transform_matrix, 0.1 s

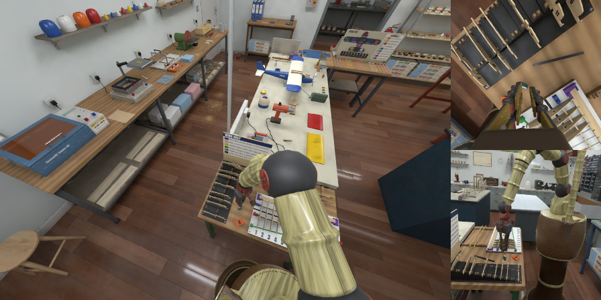R 373 359 98, 0 -1 -100, 95 -31 0, 17. Base. Camera 38 241 1040, 51 36 -78, 58 -82 0
matrix: 0.307 0.952 -0.001 0.373 0.952 -0.307 -0.006 0.359 -0.006 0.001 -1.000 0.098; gripper: 0.017
base: 0.000 0.000 0.000

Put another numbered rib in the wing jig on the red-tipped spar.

matrix: 0.146 0.989 0.000 0.361 0.989 -0.146 0.005 0.397 0.005 -0.001 -1.000 0.100
